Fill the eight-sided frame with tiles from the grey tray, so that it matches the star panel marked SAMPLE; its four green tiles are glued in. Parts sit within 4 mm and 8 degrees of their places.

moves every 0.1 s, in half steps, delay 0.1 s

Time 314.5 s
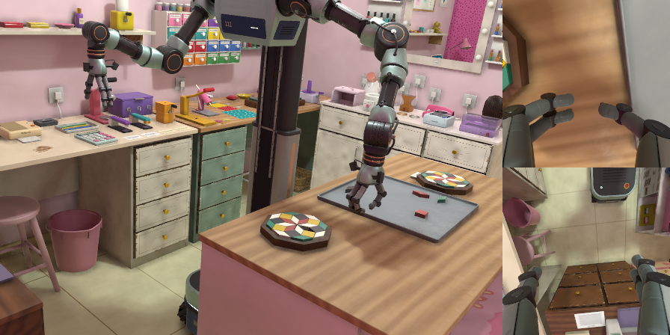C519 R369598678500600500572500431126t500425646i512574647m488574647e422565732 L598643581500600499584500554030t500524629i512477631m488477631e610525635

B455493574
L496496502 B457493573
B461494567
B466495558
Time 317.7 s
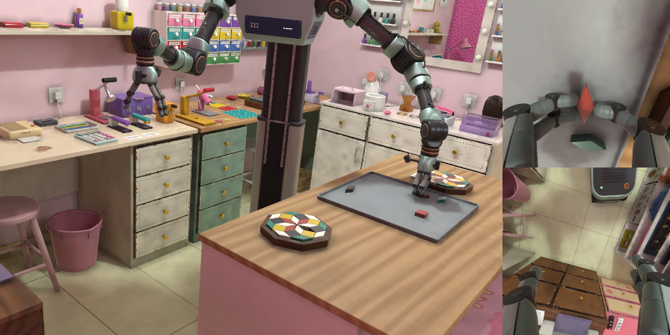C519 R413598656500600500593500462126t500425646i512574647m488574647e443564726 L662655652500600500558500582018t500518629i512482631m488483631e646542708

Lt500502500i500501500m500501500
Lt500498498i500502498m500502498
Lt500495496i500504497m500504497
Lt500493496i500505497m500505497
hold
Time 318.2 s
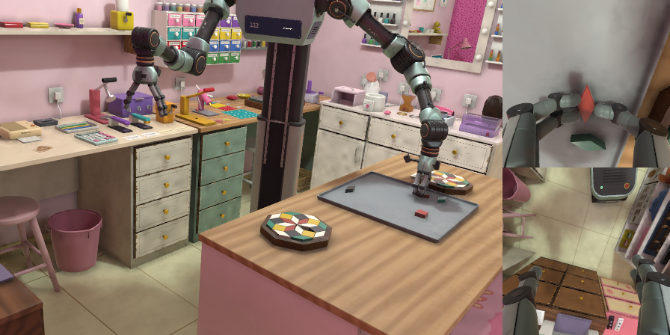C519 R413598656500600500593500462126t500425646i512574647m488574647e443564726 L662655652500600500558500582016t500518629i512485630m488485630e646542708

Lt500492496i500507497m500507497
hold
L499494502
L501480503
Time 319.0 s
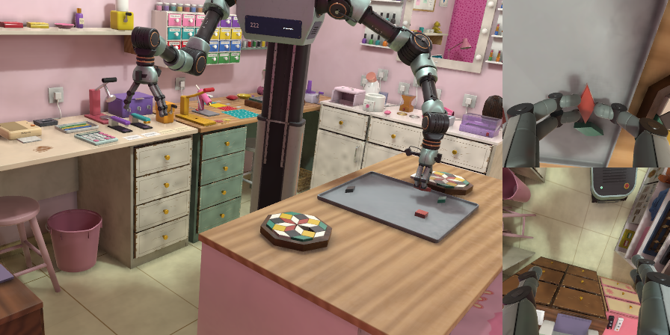C519 R413598656500600500593500462126t500425646i512574647m488574647e443564726 L661646650501600499555500583016t500518629i512485631m488485631e650534708

L457480464502468501500
L455492458501466503500
L454496457499464502500
L459498463500468500500
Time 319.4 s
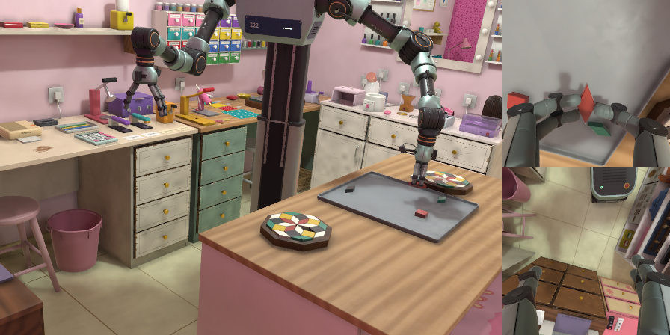C519 R413598656500600500593500462126t500425646i512574647m488574647e443564726 L652642642500600500534500594016t500518629i512485631m488485631e650533704

L468498473500474500500
L478498482498482499500
L490498494
hold
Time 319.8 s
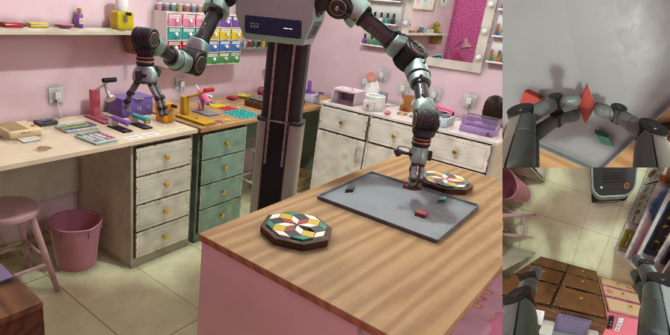C519 R413598656500600500593500462126t500425646i512574647m488574647e443564726 L646643636500600500518500598016t500518629i512485631m488485631e646540703

hold
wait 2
B502500497
B508501487
B517501472
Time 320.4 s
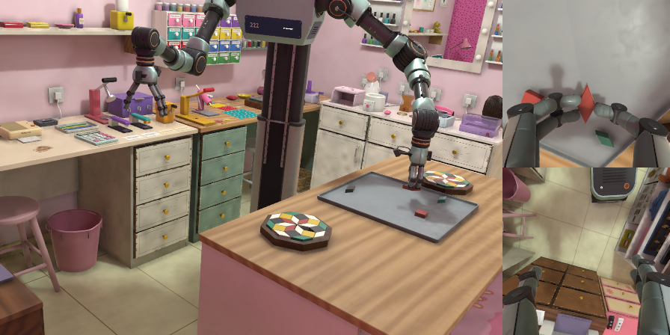C519 R413598657500600500593500462126t500425646i512574647m488574647e443564726 L646643635500600500518500598016t500518629i512485631m488485631e646540702

B526501457
B534501445
B540502436
B544501429
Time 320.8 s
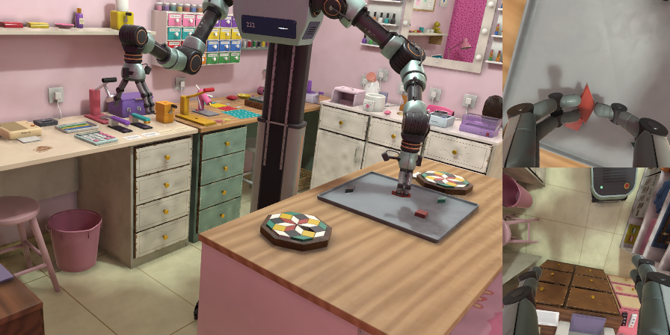C519 R399597662500600500588500452126t500425646i512574647m488574647e436564727 L628643614500600499529501596016t500518630i512485631m488485631e635540680

B546501425
B544500428
L500494507 B542501430
B538501437
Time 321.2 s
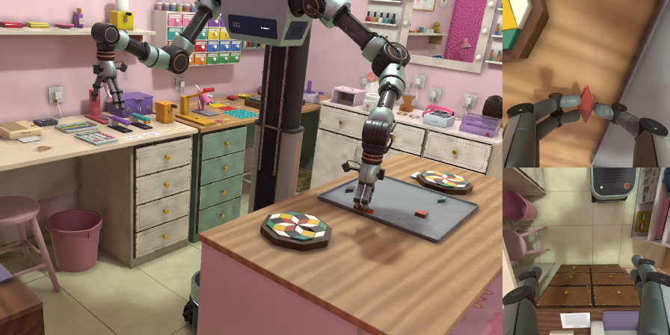C519 R373598673500600500575500434126t500425646i512574647m488574647e424564730 L587643578500600500549500587016t500518630i512485631m488485631e609540642

B532501447
B525500458
B516501473
B507501487
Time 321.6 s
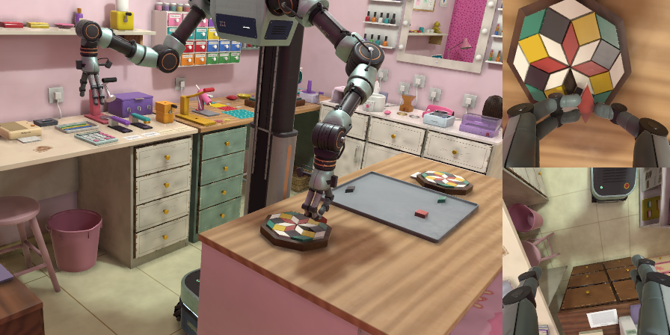C519 R356598687500600500564500423126t500425646i512574647m488574647e416564735 L552643559501600500562500578016t500518630i512485631m488485631e584540618

hold
hold
hold
hold
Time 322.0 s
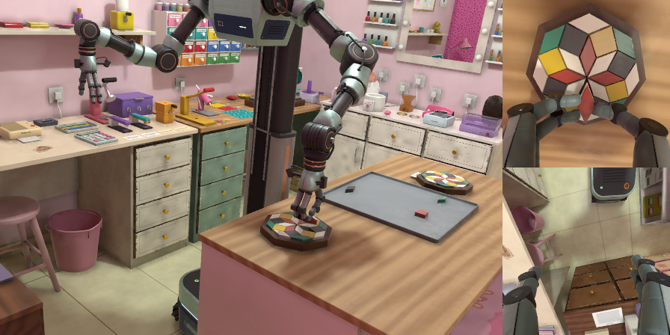C519 R355598690500600500562500421126t500425646i512574647m488574647e416564736 L548643557500600500564500577016t500518630i512485631m488485631e580540615

hold
hold
hold
hold
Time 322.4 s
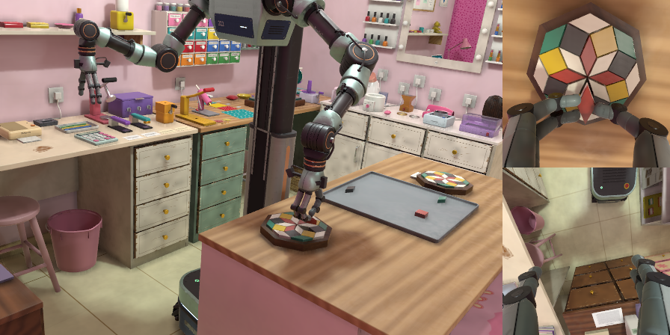C519 R355598690500600500562500422126t500425646i512574647m488574647e415564735 L547643557500600500564500577016t500518630i512485631m488485631e580540615

hold
hold
L499512502
L497526501
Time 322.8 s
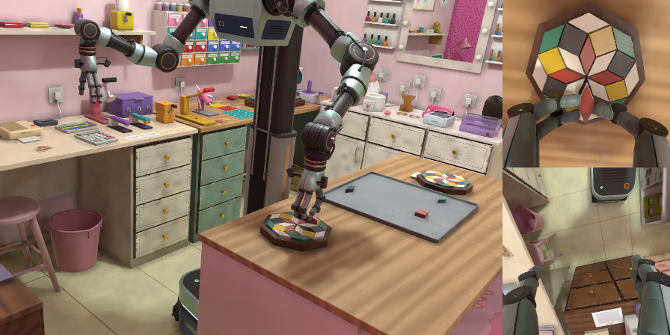C519 R355598690500600500562500422126t500425646i512574647m488574647e415564735 L548643557500600499564500577016t500518630i512485631m488485631e580540615

L499520502
L501506503
hold
hold
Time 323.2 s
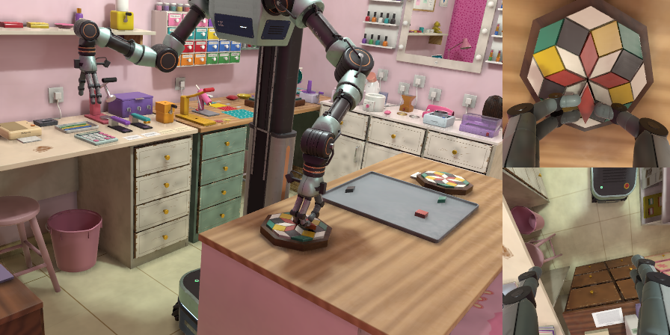C519 R355598690500600500562500422126t500425646i512574647m488574647e415564735 L547647556500600500564500577016t500518630i512485631m488485631e578544617

L501500503500502500500
L501504503
L501512503
L501516503
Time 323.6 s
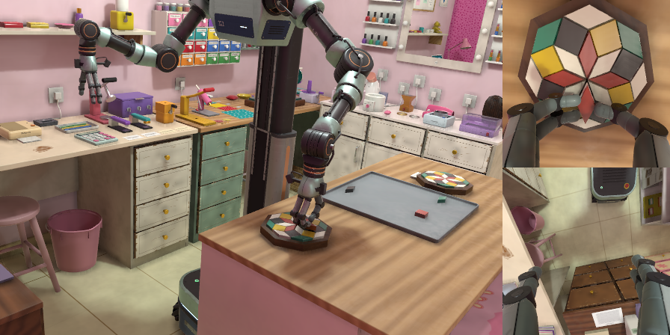C519 R355598690500600500562500422126t500425646i512574647m488574647e415564735 L548647557500600500565500576016t500518630i512485631m488485631e577545617

L499512502
hold
hold
hold
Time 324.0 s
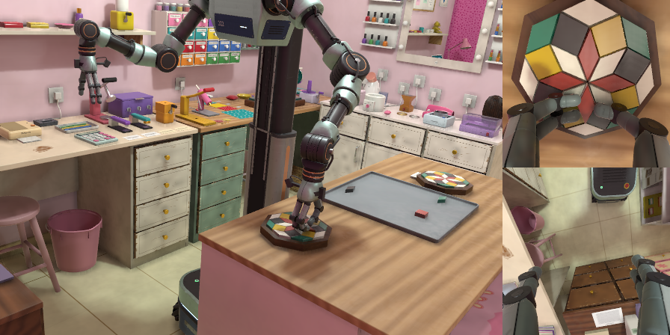C519 R355598690500600500562500422126t500425646i512574647m488574647e415564735 L547650557500600500565500576016t500518630i512485631m488485631e575548618

L502498501t500496498i500503499m500503499
Lt500499500i500501500m500501500
L501498503t500502500i500498500m500498500
L500494504t500503500i500497500m500497500
L500476504t500505500i500495500m500495500
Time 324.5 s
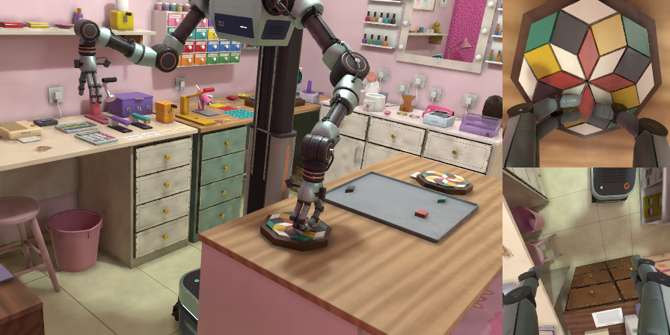C519 R355598690500600500562500422126t500425646i512574647m488574647e415564735 L548651556500600500565500576016t500519630i512485631m488485631e575548618

L495456504t500511501i500487500m500487500
L479438511t500512500i500486500m500486500
L460428520
L444428526m500494500
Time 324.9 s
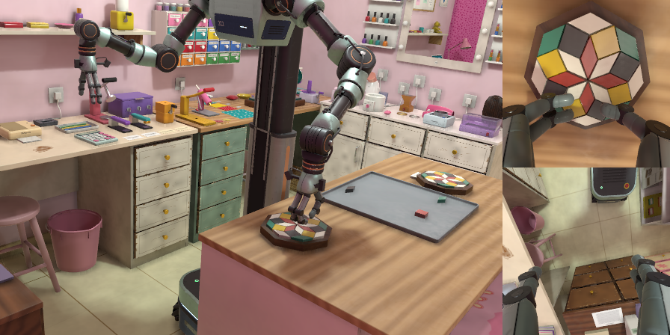C519 R355598690500600500562500422126t500425646i512574647m488574647e415564735 L546643557500600499565500576037t500529630i512474631m488474631e580541615

L439434530
L436434531i500499500
L439436530
L449446525
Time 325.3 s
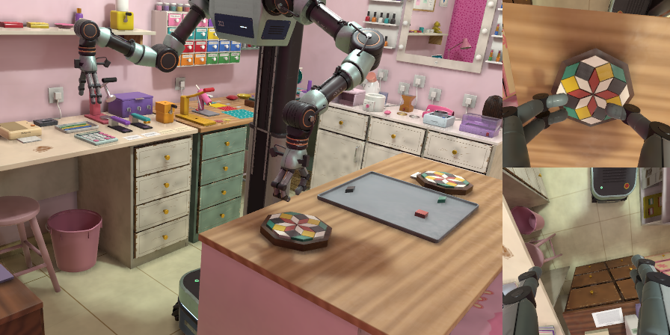C519 R355598690500600500562500422126t500425646i512574647m488574647e415564735 L533629562501600499565500576048t500533630i512469631m488468631e583529610

L462460519
L479476511
L494490506
hold
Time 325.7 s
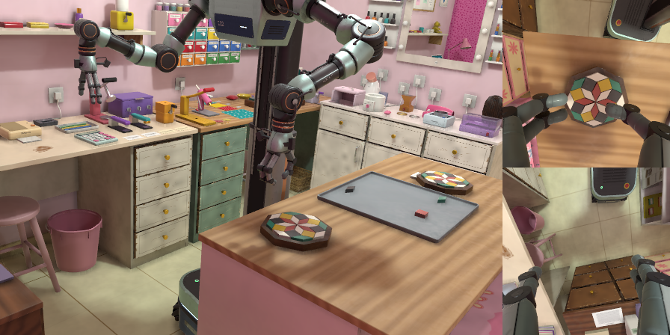C519 R355598690500600500562500422126t500425646i512574647m488574647e415564735 L524620566501600499565500576048t500533630i512468631m488468631e582524606

hold
hold
hold
hold
